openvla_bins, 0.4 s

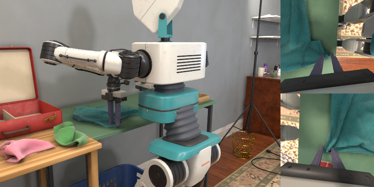R 26 94 1489, -4 97 26, -68 -22 70, 33. L -129 146 1235, 0 98 20, 80 12 -59, 30. Base. Camera 421, 0 -98 -20

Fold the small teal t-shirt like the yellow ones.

128 134 129 128 128 128 60 128 134 129 128 128 128 61 128 128 128
